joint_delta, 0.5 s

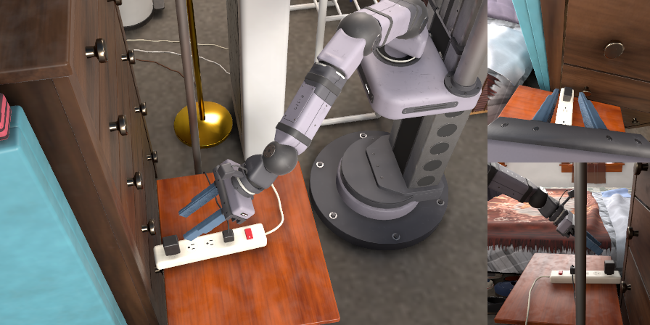R joints -45 56 64 -59 34 83, 654 398 622, 75 5 -66, 8 -100 1, 50. Torso joints 473. Camera 612 1071 1746, -8 -59 -81, -99 15 -2

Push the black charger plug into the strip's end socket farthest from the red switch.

done
